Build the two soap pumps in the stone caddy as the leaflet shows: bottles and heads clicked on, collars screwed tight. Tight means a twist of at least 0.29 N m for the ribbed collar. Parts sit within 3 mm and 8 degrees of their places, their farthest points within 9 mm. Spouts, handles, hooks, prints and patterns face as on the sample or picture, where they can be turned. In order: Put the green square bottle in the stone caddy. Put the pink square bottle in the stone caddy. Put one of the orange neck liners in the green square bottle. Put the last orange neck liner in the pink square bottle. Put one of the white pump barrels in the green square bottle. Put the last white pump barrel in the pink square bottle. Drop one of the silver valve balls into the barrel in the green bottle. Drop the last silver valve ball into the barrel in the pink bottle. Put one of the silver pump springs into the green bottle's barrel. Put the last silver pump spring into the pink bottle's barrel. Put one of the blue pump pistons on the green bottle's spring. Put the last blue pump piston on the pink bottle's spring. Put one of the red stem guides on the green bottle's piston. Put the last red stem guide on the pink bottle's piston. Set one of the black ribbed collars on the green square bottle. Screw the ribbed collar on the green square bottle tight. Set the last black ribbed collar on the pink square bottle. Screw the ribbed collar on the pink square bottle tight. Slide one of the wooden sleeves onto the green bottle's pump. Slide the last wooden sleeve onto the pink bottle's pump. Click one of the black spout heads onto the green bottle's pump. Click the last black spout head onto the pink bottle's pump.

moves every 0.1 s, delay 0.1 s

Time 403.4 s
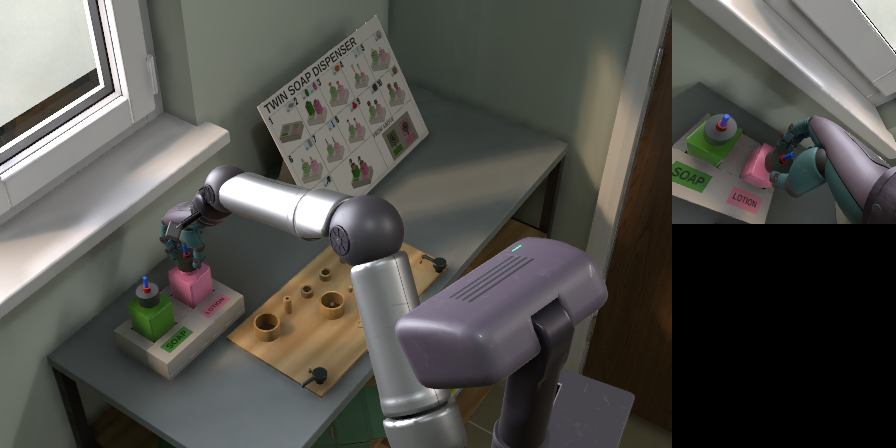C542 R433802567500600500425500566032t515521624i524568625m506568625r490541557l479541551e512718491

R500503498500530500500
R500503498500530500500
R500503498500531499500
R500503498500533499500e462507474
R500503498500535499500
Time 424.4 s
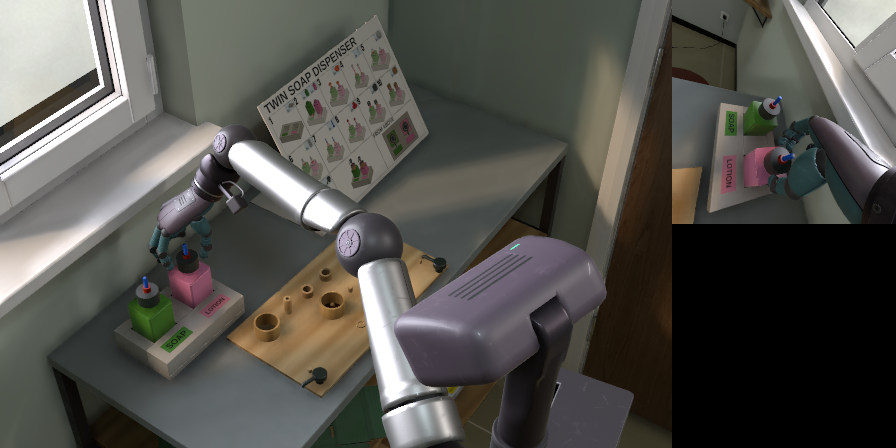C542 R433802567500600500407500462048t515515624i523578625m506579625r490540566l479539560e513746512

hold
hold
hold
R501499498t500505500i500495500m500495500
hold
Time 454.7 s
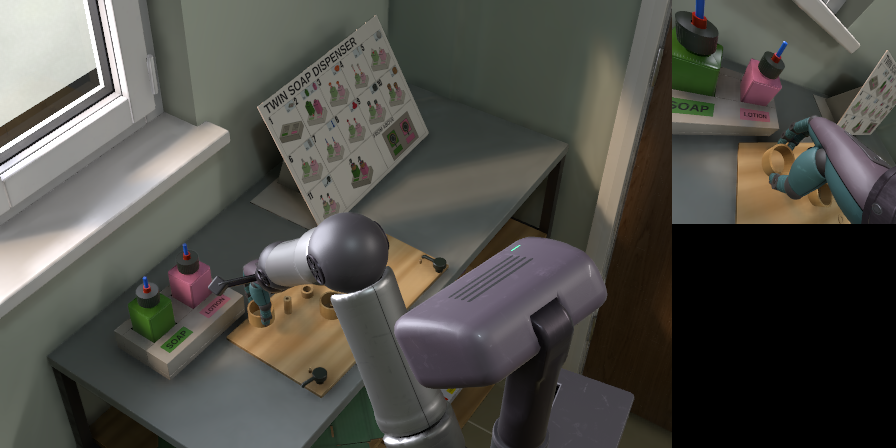C542 R466817551500600500464500593039t515519624i523574625m505573625r490542556l478541551e507705468

R450452494500483500500
R446455494500483500500
R445456494500483500500
R445456494500483500500
R445457494500483501500
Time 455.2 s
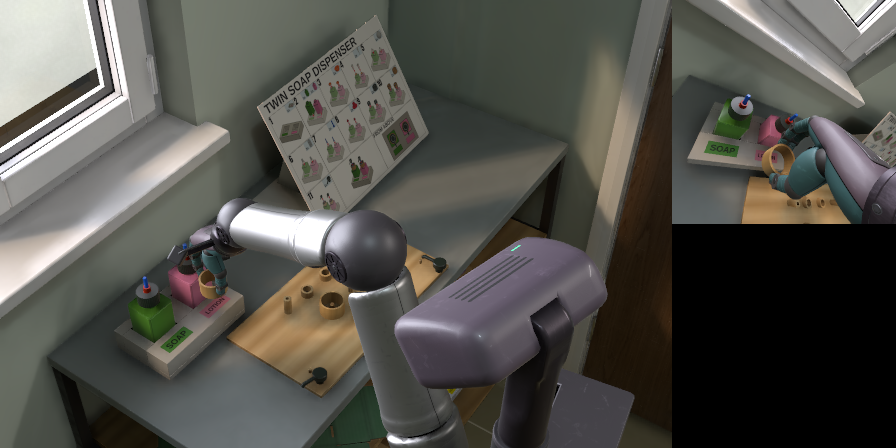C542 R445796549501600500443500582039t515519624i523574625m505573625r490543556l478541551e512703467

R443460494500484501500
R445469494499486501500
R458496495500490500500
R475523497
R490534499500498500500
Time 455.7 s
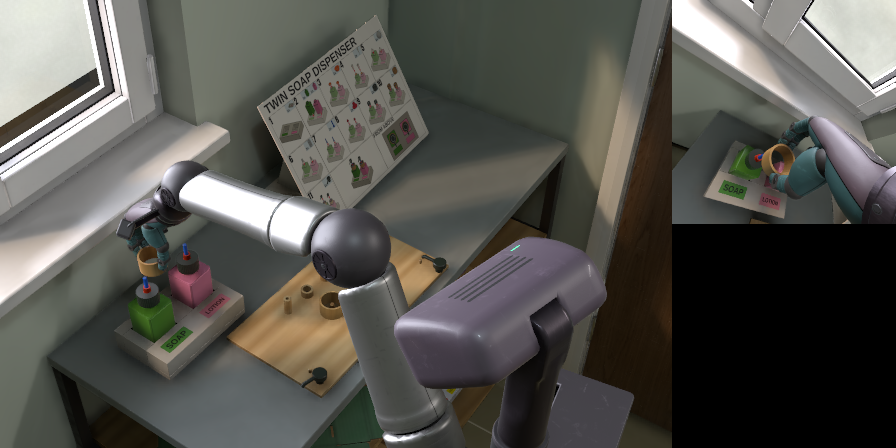C542 R422782547501600500426501568039t515519624i523574625m505573625r490543556l478541551e506708472

R497529499
R501517500500500501500
hold
hold
hold
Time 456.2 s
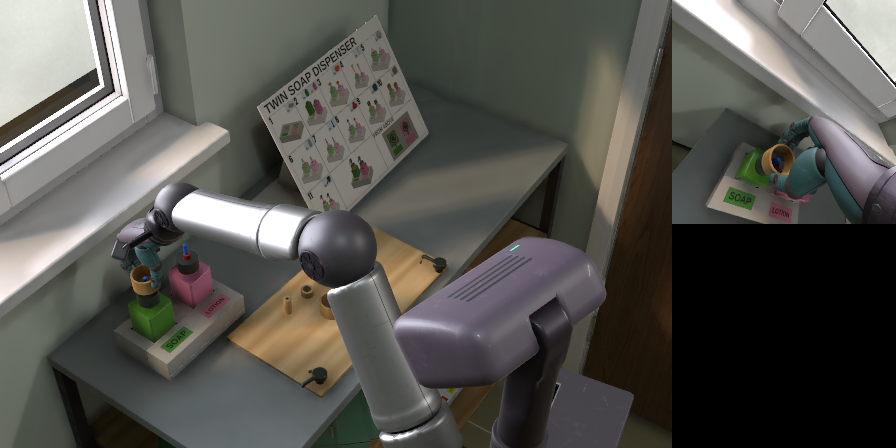C542 R419793547501600500425501566039t515519624i523574625m505573625r490543556l478541551e503711475

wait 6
R500502499499500501500
R500504499498500501500
R500506500497500501500
R500506500498501501500
R501505500499506501500
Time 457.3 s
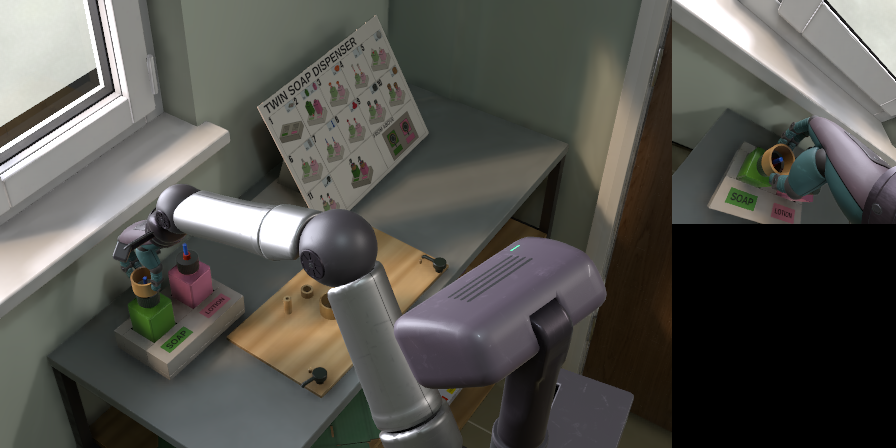C542 R419794546500600498425501566039t515519624i523574625m505573625r490543556l478541551e503711476

R501505499500511500500
R501507499500515500500
R501509499501516500500
R501509499500512500500
Rt503535488m501484495
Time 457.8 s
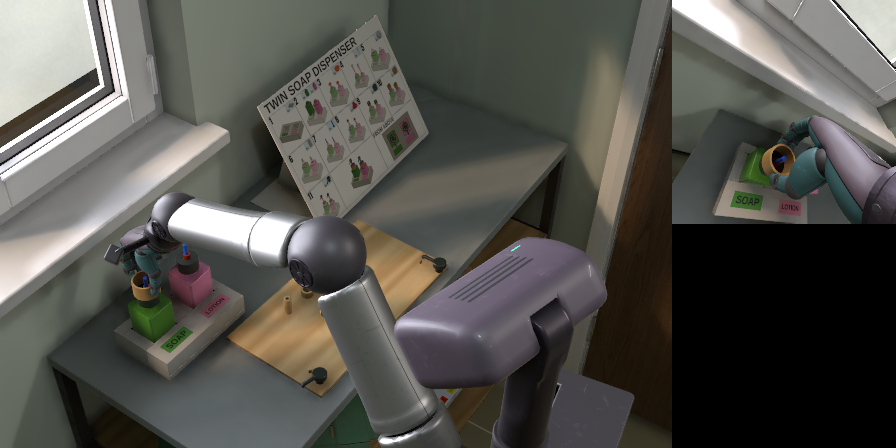C542 R418797546498600497436501577039t514519624i524573625m505573625r490543556l478541551e499711472

hold
hold
Rt506535489
hold
R501506499
R501508499
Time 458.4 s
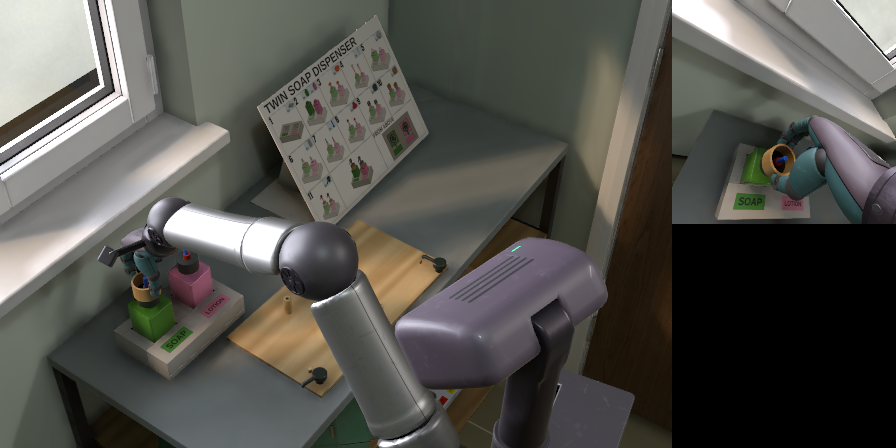C542 R418797547498600498441501580039t512519624i524573625m507573625r490543556l478541551e497712471

R501512499
R502515499t507536489
R502518499
R502519499
R501519499
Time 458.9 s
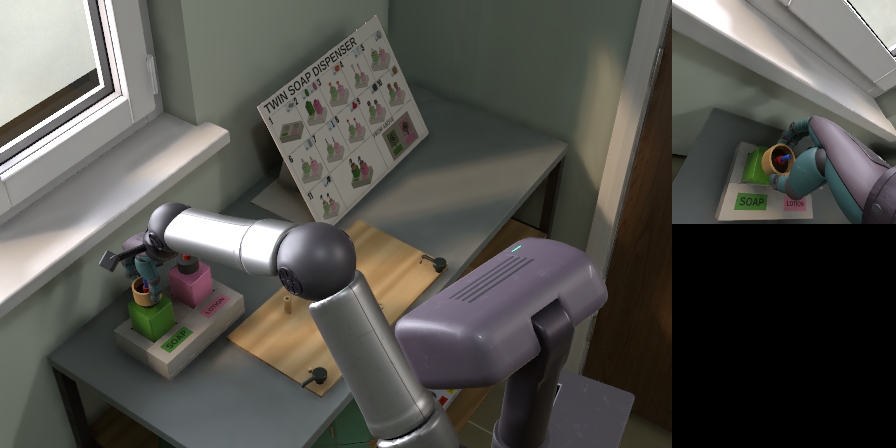C542 R419800547498600498441501580039t514518624i524573625m507573624r490543556l478541551e496712471

R501516498
R501513498
hold
hold
hold
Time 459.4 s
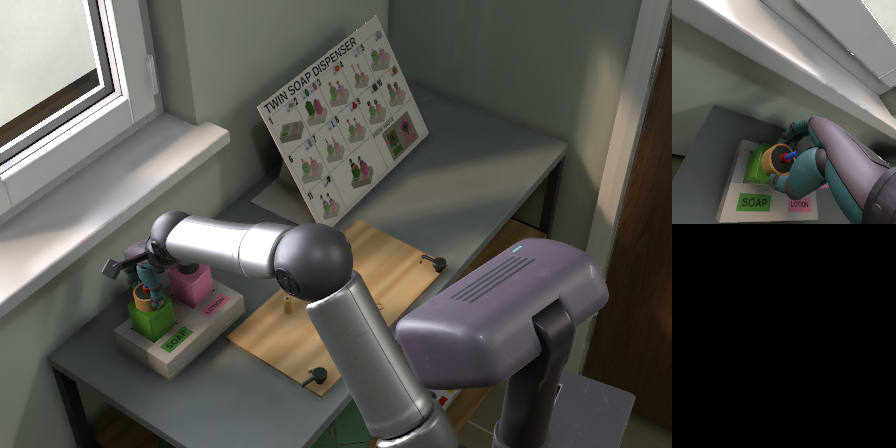C542 R419804547498600498441500580039t515518624i524573625m507572624r490543556l478541551e495713472

R501505499t502519496i499491498m499492498
R501502498t500501500i500499500m500499500
R501501498t500498500i500502500m500502500
R501500498t500496500i500504500m501504500
R501495498t501490499i500511500m500510500r500499502l500499501e503499501
R501487499t501491500i500512500m500512500r501496503l501497503e505497500
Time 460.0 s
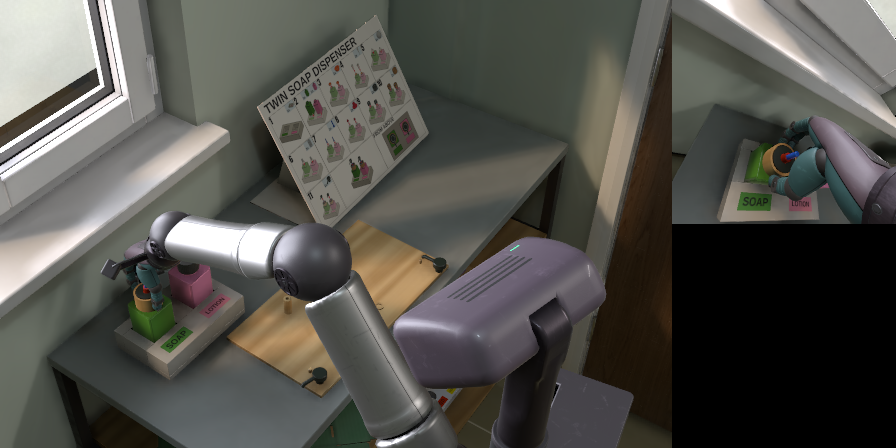C542 R419805546499600497440501580046t514515624i524576625m507576625r490543556l478541551e495713472

R502474500t500495500i500506500m499508500r500499505l501498505e508494497
R504464501m499502500r500499504e511491494
R513458503501501500500t500502500r500500507e517487493
R526462506500502500500m500499501r500499505l500500502e522485492
R543480509500504500500e525485493
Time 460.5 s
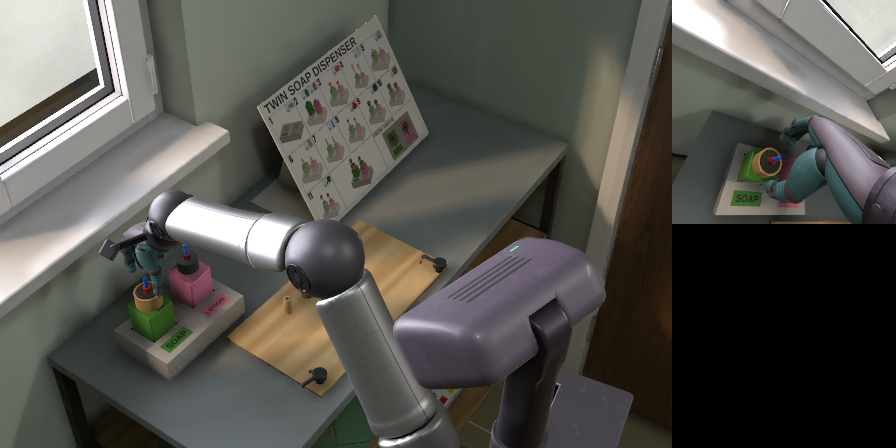C542 R421792547499600498441501581061t515509624i524585625m506585625r490540563l479539556e499710470

R556501512500506500500r500500502l500500502e525487494
R563515514500508499500r500500501e523489496
R566520515501509499500l501500502
R566521515501509499500
R567522514501509500500
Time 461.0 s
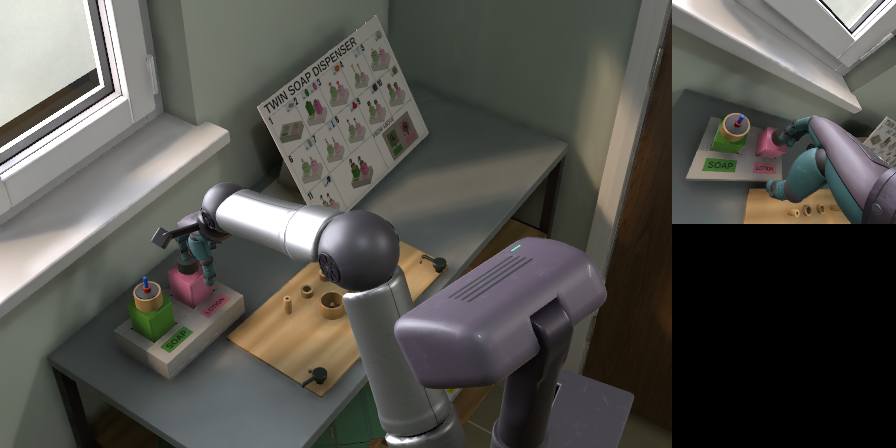C542 R444794552499600499449501586060t515509624i524584625m506585626r490540566l479539559e510705468

R567522514500509500500
R566522514500510500500
R566521514500510499500
R566522514501509499500
R566521514501509499500
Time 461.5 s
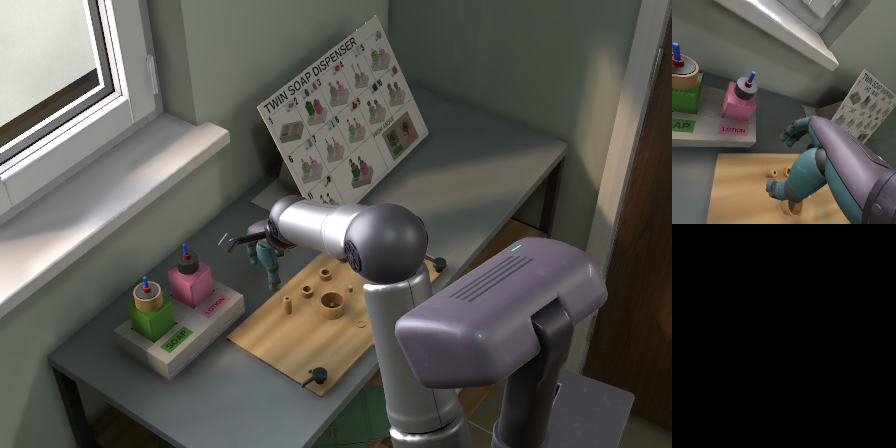C542 R472803559499600499462501592060t515509624i524584625m506585626r490540566l479539559e518703469

R565523514501509499500
R556529512500508499500
R545535509500506499500
R528533505
R515526503
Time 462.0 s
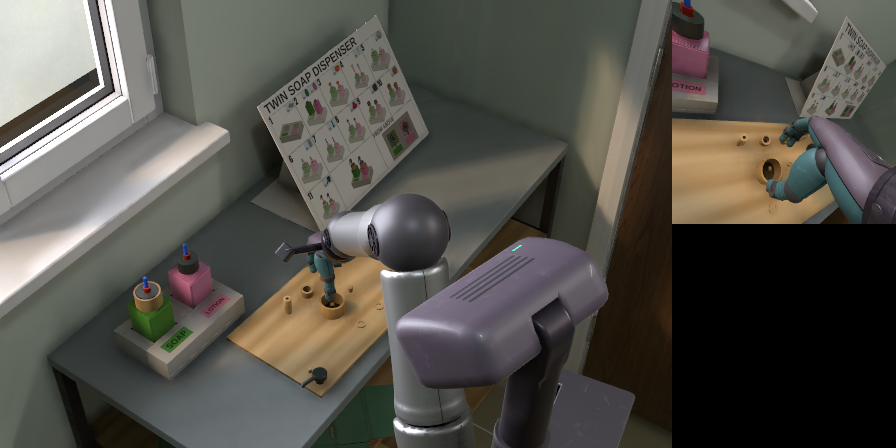C542 R496816564500600499472501596060t515509624i524584625m506585626r490540566l479539559e525704475

R505515501
R502507499
hold
hold
hold
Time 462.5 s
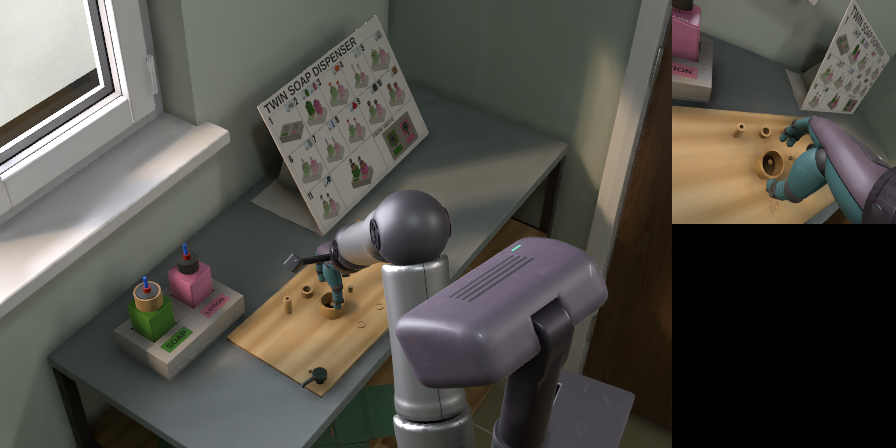C542 R499821565500600500473500596060t515509624i524584625m506585626r490540566l479539559e526706480

hold
R500506499
R500513499
R501518498500500501500
R501517499
R501513499
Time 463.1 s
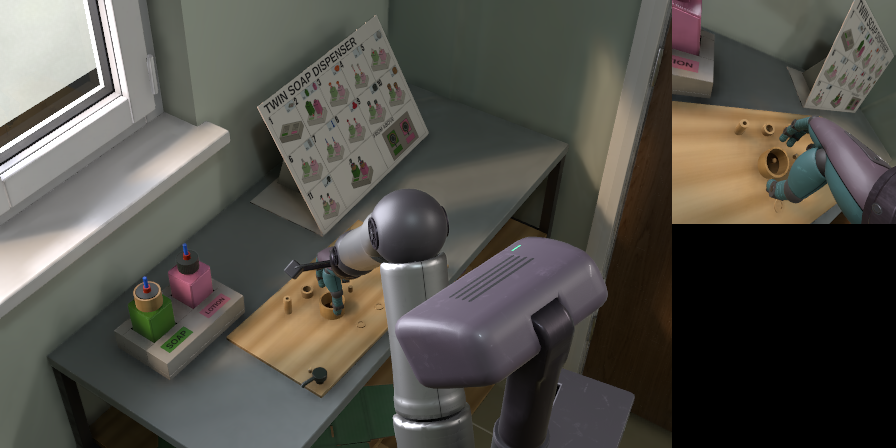C542 R498825565500600500473500596060t515509624i524584625m506585626r490540566l479539559e525708482

R500509499
R500505499
hold
hold
hold
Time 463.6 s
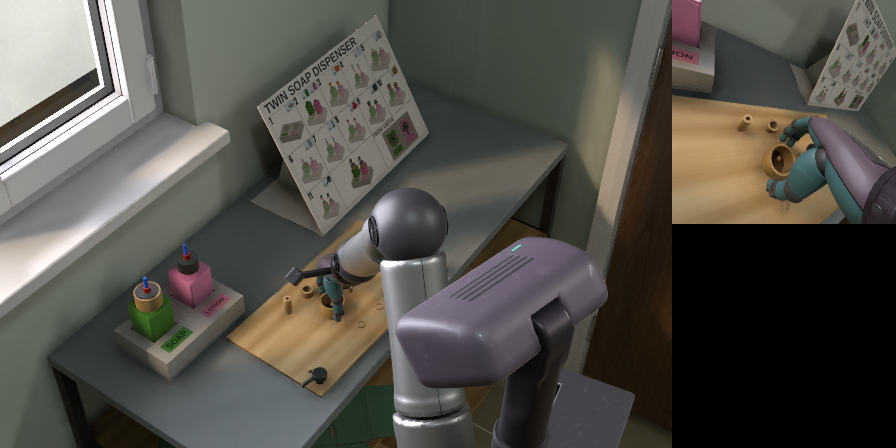C542 R499829565500600500473500596060t515509624i524584625m506585626r490540566l479539559e525710484

Rt500506501i500494501m500495500
hold
Rt500505500m500495499
Rt500504500i500495500m500495500
Rt500503500i500494500m500495500
Rt500504500i500494499m500495500
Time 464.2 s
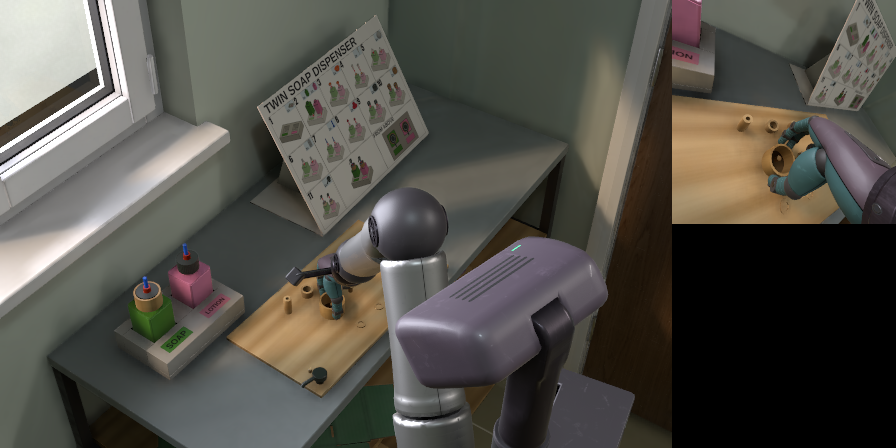C542 R499829565500600500473500596046t515516625i524577626m506578625r490540566l479539559e525710484

Rt500504500i500494500m500495500
Rt500501500i500498500m500499500
Rt501514498i499493499m500495499r500500499l500500499
Rt502528493i498487497m500489496r500500497l500500498
Rt503537488i498482495m499484494l500500497
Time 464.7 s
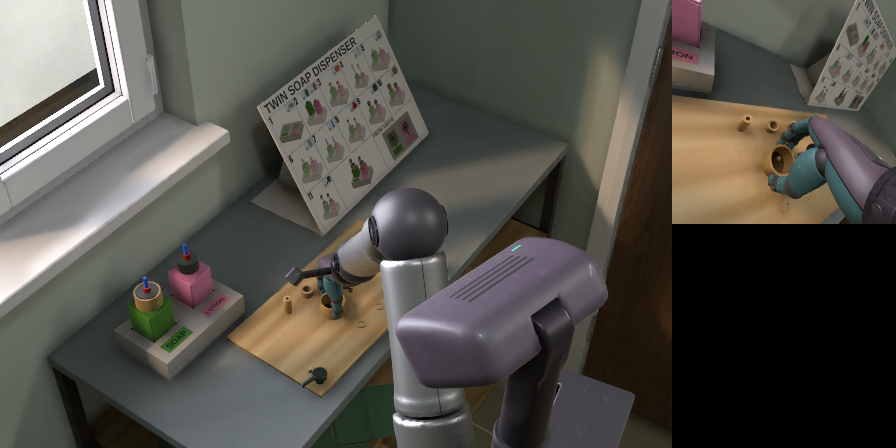C542 R499829565500600500473500596041t515517625i524573626m506574625r490540566l479539559e525710484

Rm499484494r500500497
Rt504536488i498480494m499481494r500500497l501501498
Ri497479494r500500497l501501498
Rt504532490i497481495m501483495r500500497l501501498
Rt503525493i497485496m501488496r500500497l500500498
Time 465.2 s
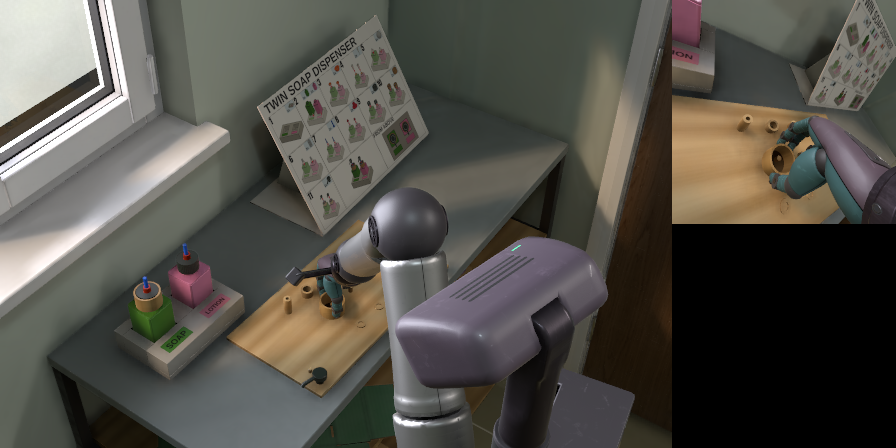C542 R499829565500600500473500596039t515519624i525573626m505573625r490540561l479540555e525710484

Rl500500498
R501496499r500501497l500500498
R501491499i497485497l500501498
R499481499
R495469500
R483460500501497500500r499501499l500501499
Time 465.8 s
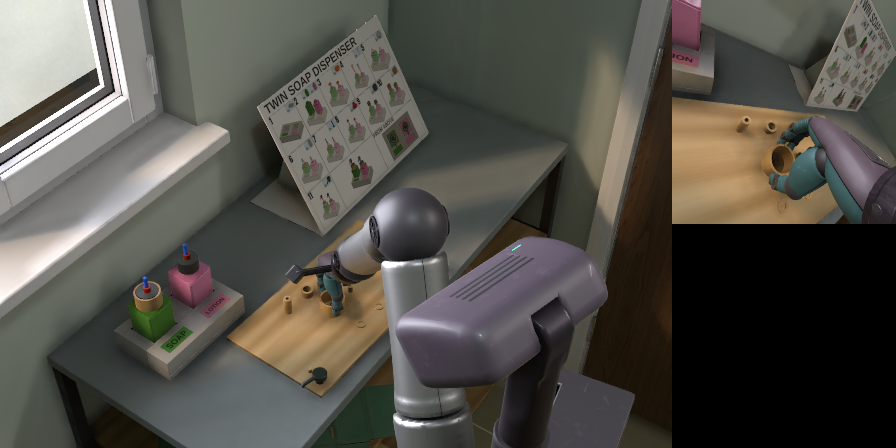C542 R499826565500600500473500596039t515518624i524573626m505573625r490541557l479541552e526708483

R467457500500494500500
R453457500500491500500
R444459501500489500500m501488497r500502499
R441460501500488500500
R440460501500488500500
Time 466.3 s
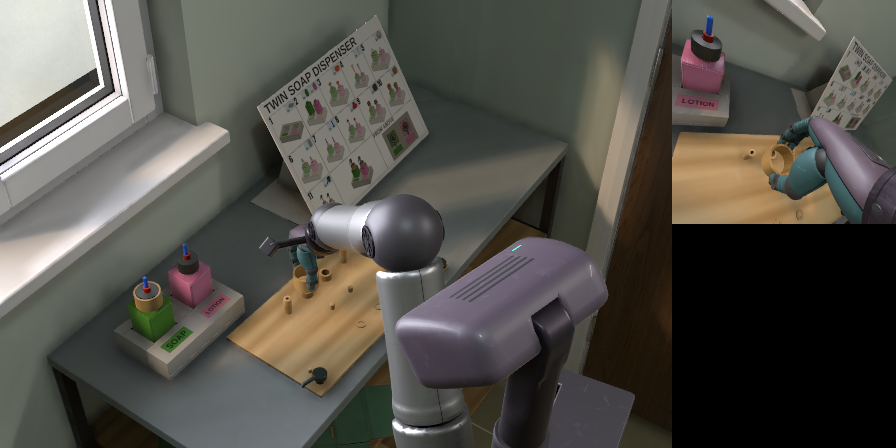C542 R484809565500600500465500594039t515518624i524573626m505573625r490542556l478542551e523704475

R440460501500488500500
R441461501500487501500
R441461501500487501500
R441461502500487501500
R440463501500488500500
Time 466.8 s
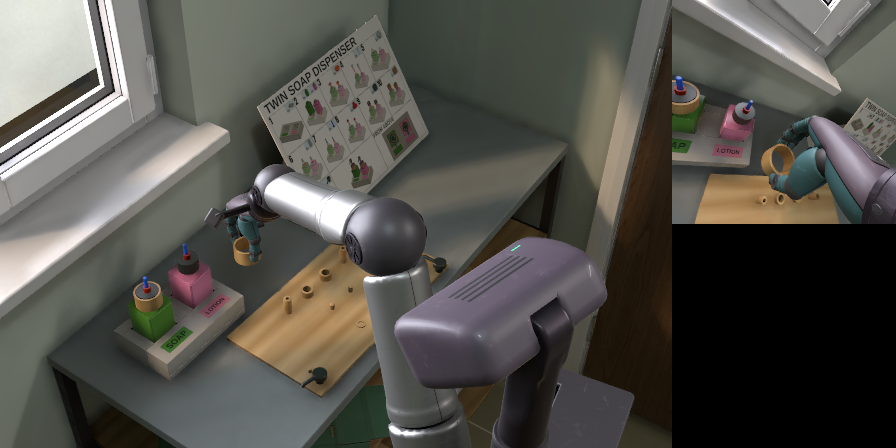C542 R459793566500600500448500585040t515518624i524573626m506573625r490543556l478542551e518705475

R439467501500489500500
R448485500500491500500
R464514500
R482533500t503528493i497484496m500487496
R494534500t503526494m500488496
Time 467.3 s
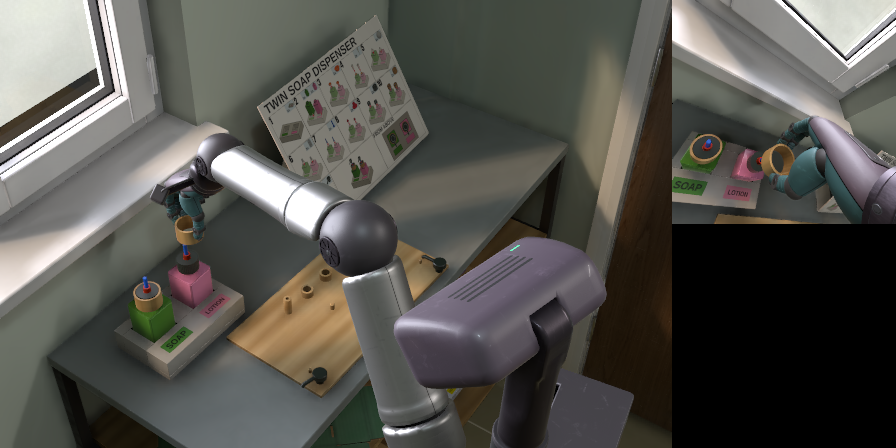C542 R435784567500600499436501577040t515518624i524573626m506573625r490543556l478542551e509711480

R499523500
R501511499
hold
hold
hold
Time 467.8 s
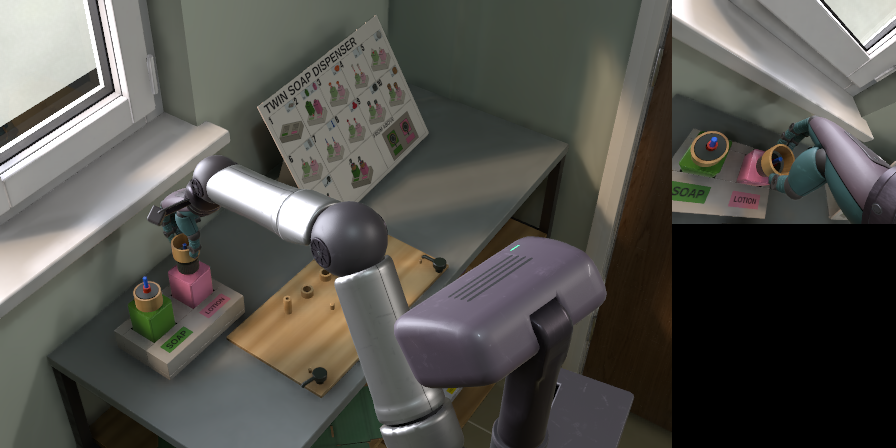C542 R433793567500600499436500576040t515518624i524573626m506573625r490543556l478542551e507714482

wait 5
R501502500
R501504500500500501500
R501506500
R501506500
R501505500500506500500t502527493i498485496
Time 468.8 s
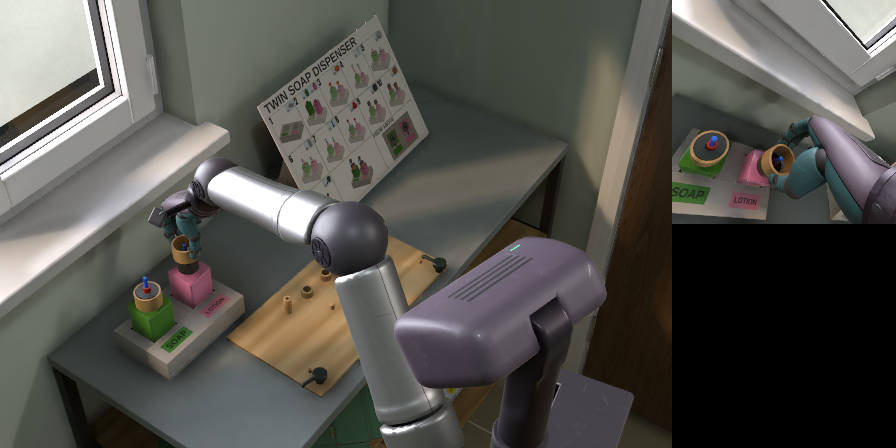C542 R433795567499600500436500576040t515518624i524573626m506573625r490543556l478542551e507714483

R501505500500511500500
R500507499500516500500
R501509499501516500500
R501509499500512500500t503529492i498484496m500488496
Rt504532491i497483496m500486496
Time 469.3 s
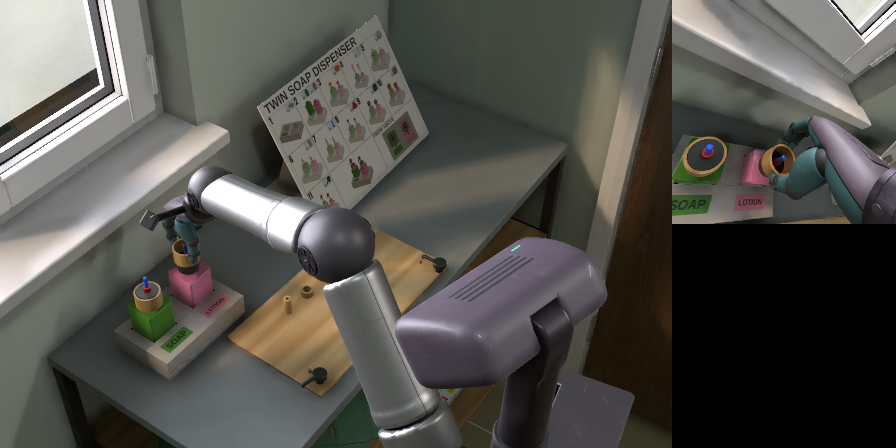C542 R433797567499600500448499585039t514518624i524572625m506573625r490543556l478542551e502714480

Rt505536489i497482495m500484495
Rt506537489i497481495
Rt506537488
hold
R501505499
R501507499
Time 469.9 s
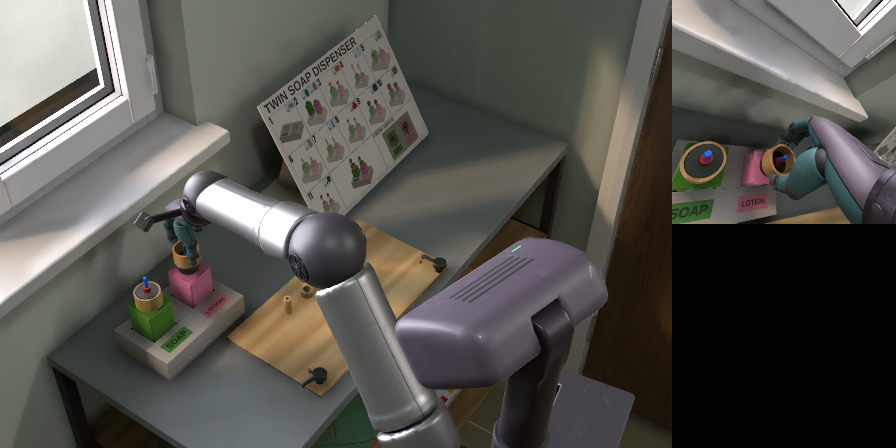C542 R433798567499600500453499588039t513518624i525572625m506573625r490543556l478542551e500714478

R502511499
R502515499
R502518499
R502520499
R502519499
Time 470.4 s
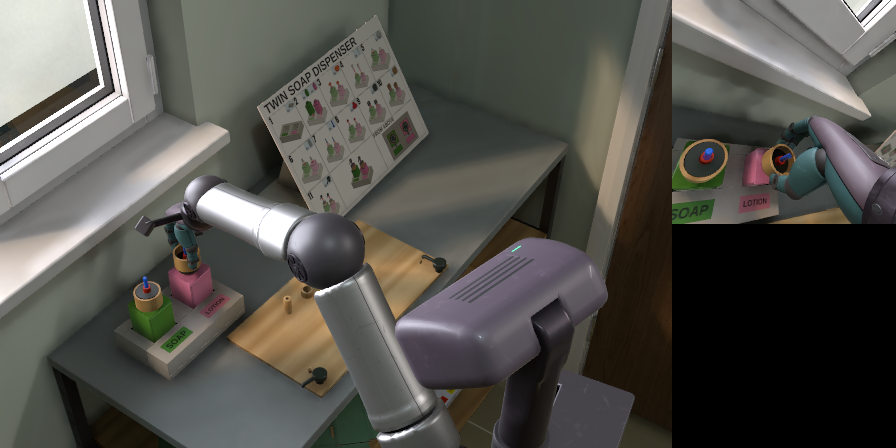C542 R433800567498600500453499588039t514518624i525572625m506573625r490543556l478542551e499715479

R501516499t506537488i496480494
R501512499
hold
hold
R502505499t504528493i498485497m501488497
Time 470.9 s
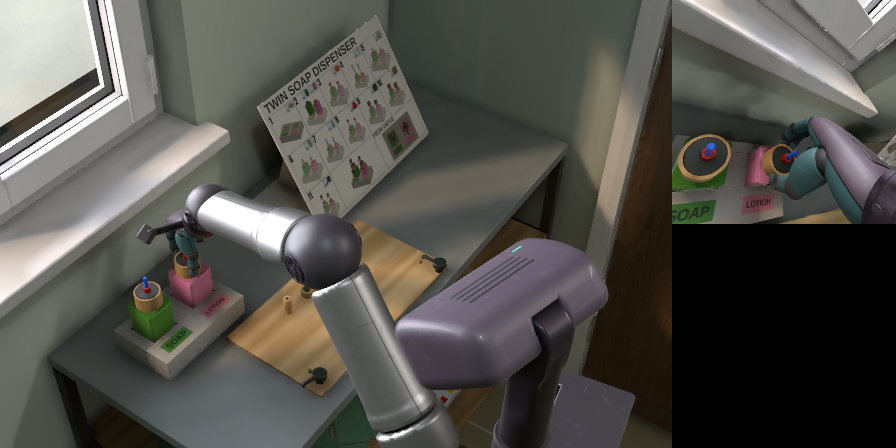C542 R433804567498600500453499588039t515518624i524572625m505572625r490543556l478542551e498716479

R502502499t501510498i499495499m500496499
Rt500499500i500501500m500501500
R502501499t500497500i500503500m500503500
R502496499t500495500i500505500m500505500
R501488499t500491500i500511500m500511500r500498504l500498504
R501475499t500493500m501509500l500499503
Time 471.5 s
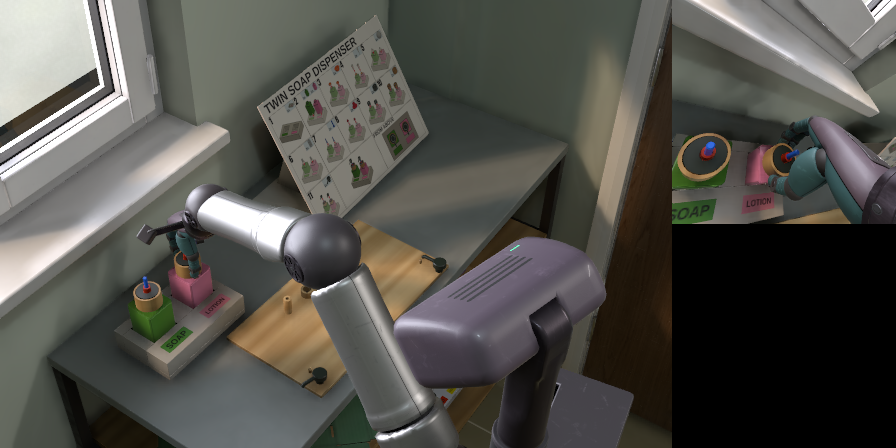C542 R434804567499600500453500588046t515515624i524576626m505576625r490543556l478542551e498716479

R502464500t500497500i500505500m501505500r500498507l501498506
R512457502500502500500t500501500r500500504l501499503
R524459504500504500500r500500503l500500502
R541475508501509500500r500500502l500500502
R553494510500514500500r500500502e516488491
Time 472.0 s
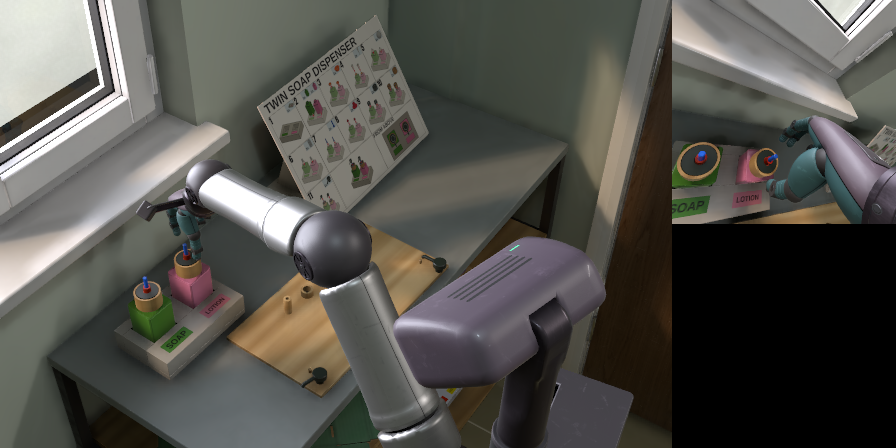C542 R437791568499600500454500589059t515510624i524584626m506584625r490541563l479540556e502712476

R558508511500519499500r500500502e510491492
R558512512500523499500r500500502l500500502
R556512511500524500500
R555512510500524500500r500499501
R555512511500524500500
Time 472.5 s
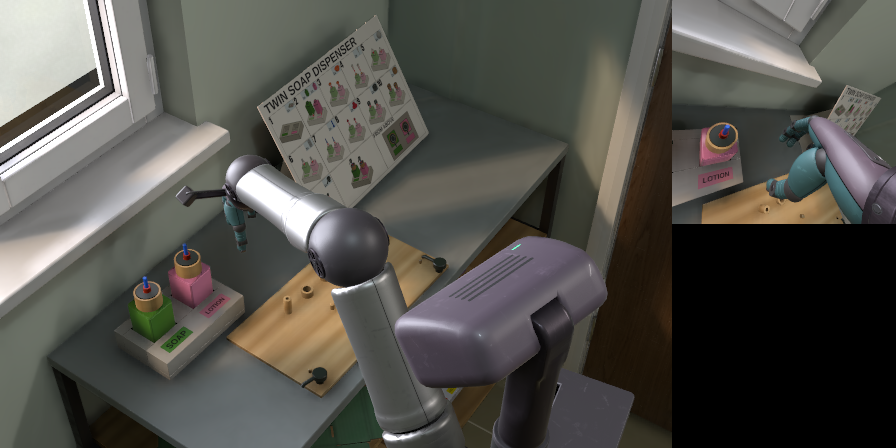C542 R459792572499600500480500598059t515510624i524584626m506584625r490541565l478539559e506708472

R555512511500524499500
R555513511500525499500
R555513510500525499500
R555513510500524500500
R555512511500524500500
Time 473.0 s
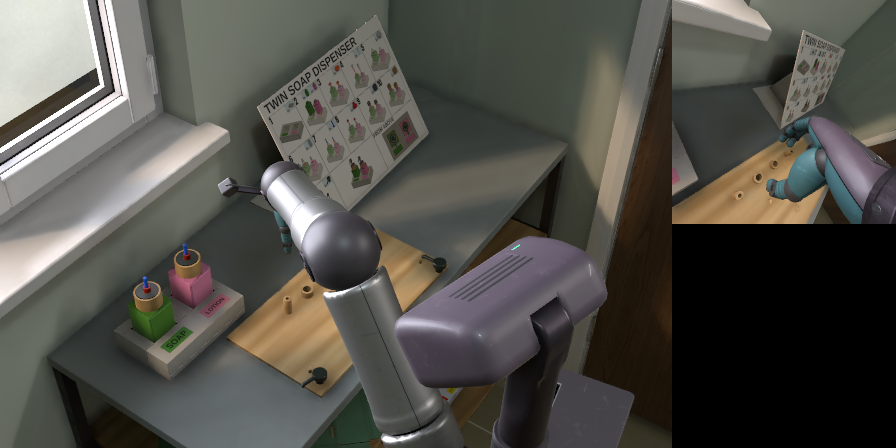C542 R483797577499600500516500599059t515510624i524584626m506584625r490540566l478540559e503709472

R556512511500524500500
R555512510500524499500
R555512510500524499500
R554512510500524499500
R555512511500524500500
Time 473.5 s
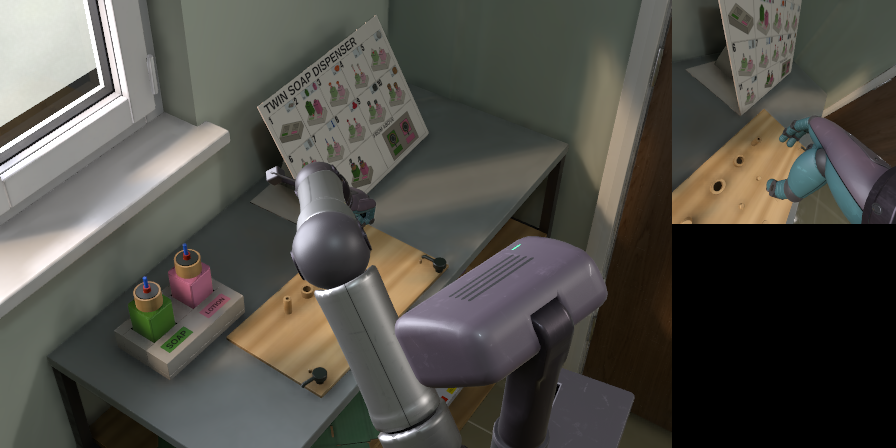C542 R506803582500600500549500587059t515510624i524584626m506584625r490540566l478540559e500713477

R555512511500524500500
R555512511500524500500
R555512510500524499500
R557513511500524499500
R557515511500523500500
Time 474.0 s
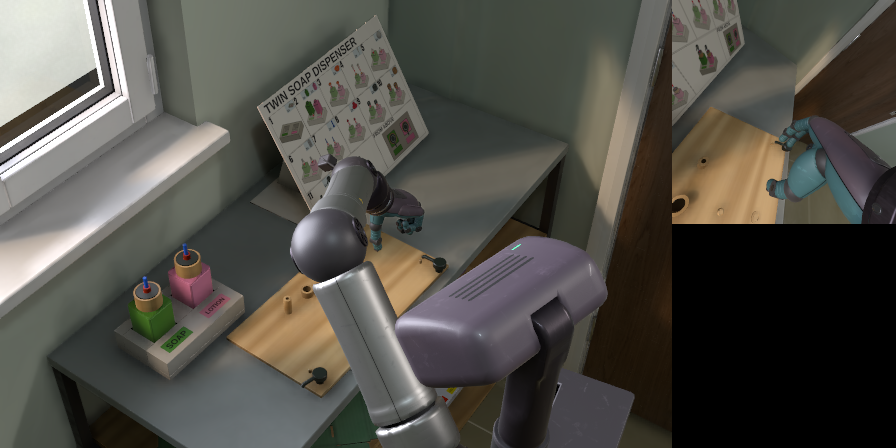C542 R529808587500600500577500564059t515510624i524584626m506584625r490540566l478540559e500720487

R552523510500519500500
R543530507500514500500
R527530504
R514524502
R505514500501501500500
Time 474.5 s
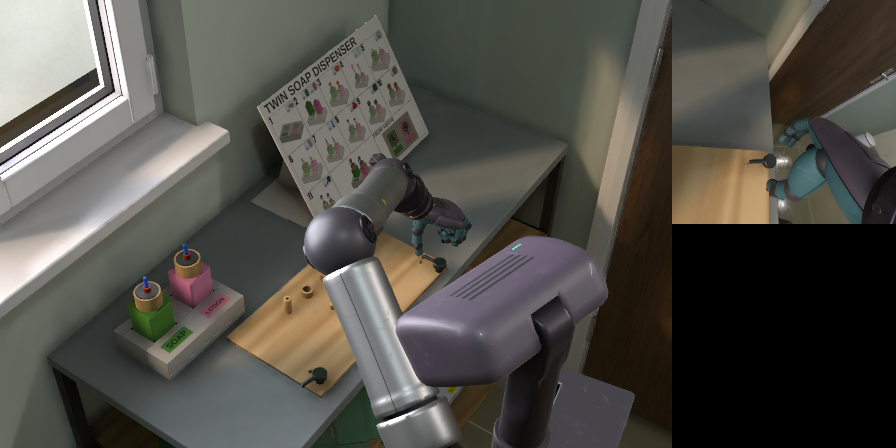C542 R549818591500600499591500543059t515510624i524584626m506584625r490540566l478540559e503731499

hold
hold
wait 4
R500498498
hold
hold
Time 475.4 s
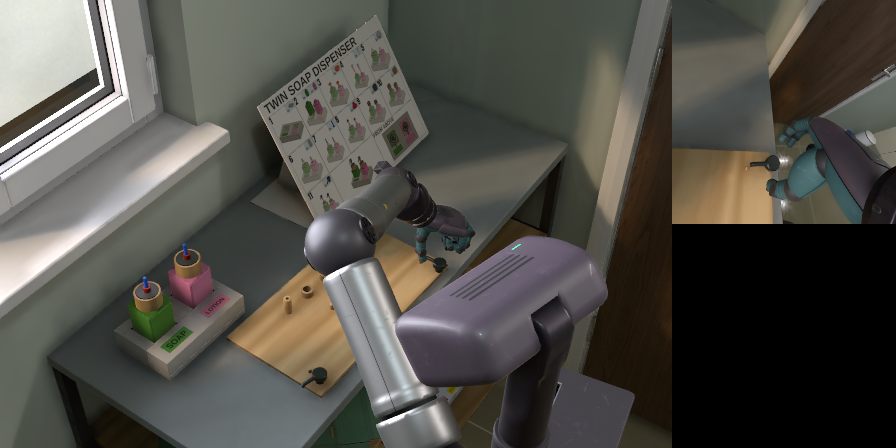C542 R550822592500600500591500542059t515510624i524584626m506584625r490540566l478540559e503733500

hold
R501505498t500506500i500494500m500495501
R501511498i500498500m500498500
R501514498t502526496i499488499m500488498r500500498l501500498
R500513499t500504500i500495500m500495500r500500501l501500500
R500510499t500502501i500495500m500496501r500500501
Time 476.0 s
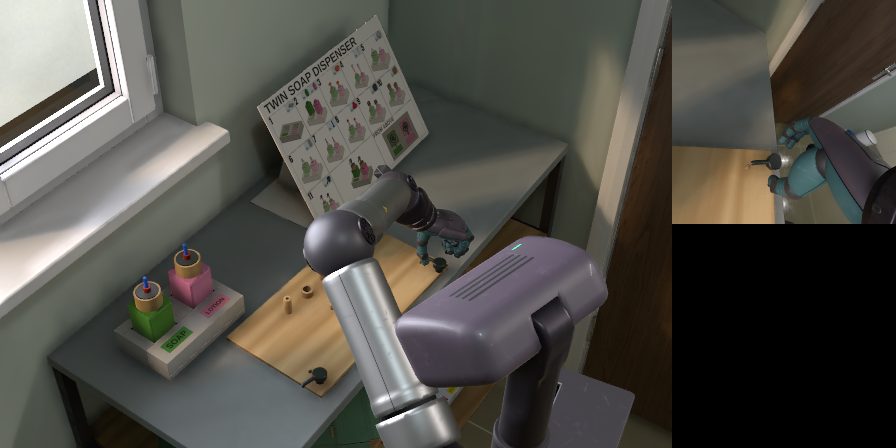C542 R551825591500600500591500542045t515519624i524579626m506579625r490540566l478540559e503734501

R500507499t499502500i500496499m500498500r500500501
Rt502526492i499486497m499488496r500500498l500500498
Rt500498500i500499500m500498500r500501500l500499500
Rr500500501
Rt499483503i500506501m501505502r500500501l500500501
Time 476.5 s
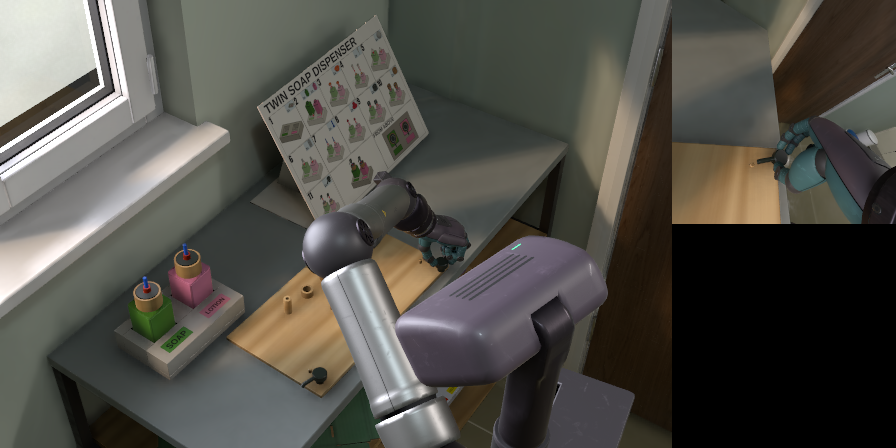C542 R550828591500600500591500542019t516534621i523568624m506569623r490540565l479539558e502735502

Rt499493501i500503501m500502501
Rt500498500i500501500
Rt500507500i500495500m500495500
Ri500494500
Rm500495500
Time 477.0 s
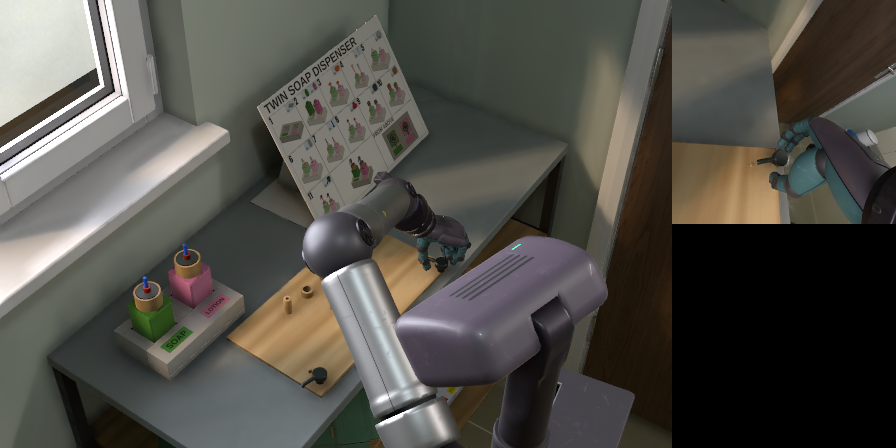C542 R550828591500600500591500542037t515521624i524573625m506572626r490540566l479539559e502735502

Rt500504500i500495500m500495500
Rt500504500i500494500m500495500
Rt500504500i500494500m500495500
Rt500502500i500494500m500495500
Rt500503499i500498499m500499499
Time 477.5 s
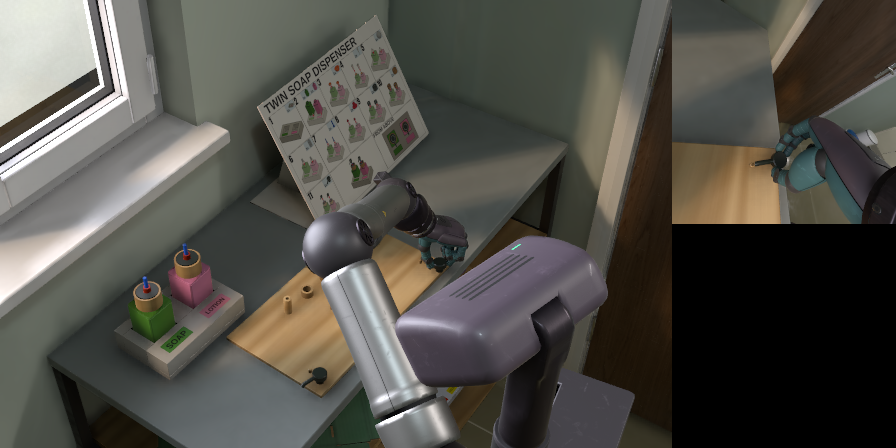C542 R550828591500600500591500542022t515528625i524564626m506564626r490540566l479539559e502735502

Rt501509497i499496498m500497498r500500498l500500499
Rt502516495i499494497m500495497r500500497l500500497
Rt502517495i499492497m499493497l501500497
Ri499492498r500500497
Rt501515496r500500497l501501498
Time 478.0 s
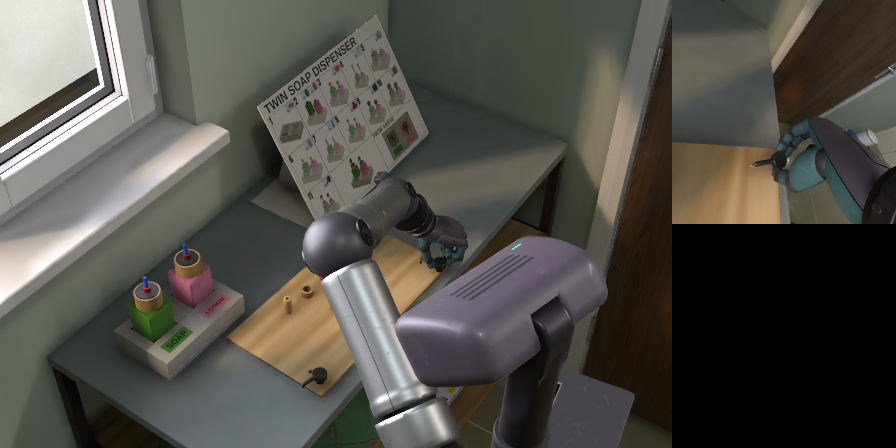C542 R550828591500600500591500542019t515529624i524563625m506563625r490540564l479539557e502735502

Rl500500498
Rr500500497l500500498
Rr500500497l500500498
R501498499
R501494499r500501498l500501498
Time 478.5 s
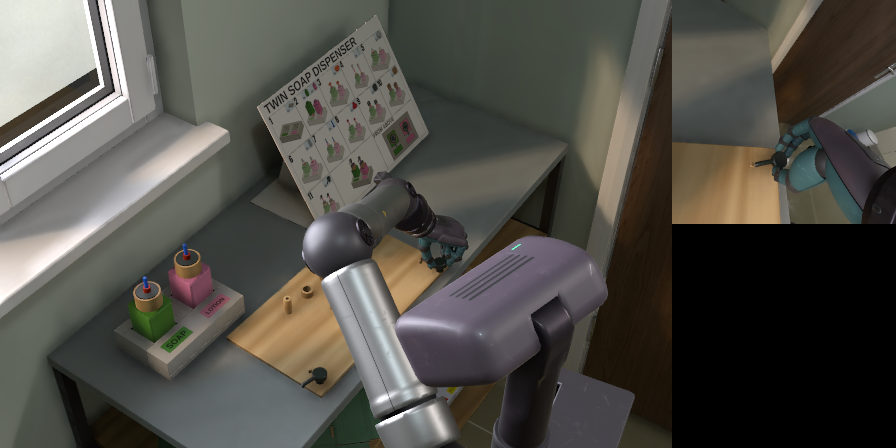C542 R550828591500600500591500542018t515530624i524563625m506563625r491540560l479540554e502735502

R500487498
R496475497500499500500
R488466495500497500500r499501499l500501499
R474465490500491500500
R461470485500485500500
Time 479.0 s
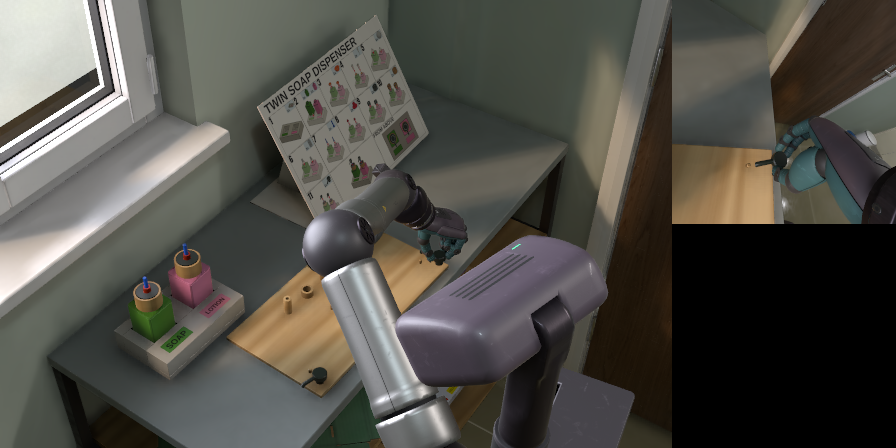C542 R549821591500600500590500543018t515530624i524563625m506563625r490541558l479541552e503732499

R456477483500479500500i498491497r500501499
R458482484500477500500
R463486486500475500500
R466487487500474500500
R467487488500474500500
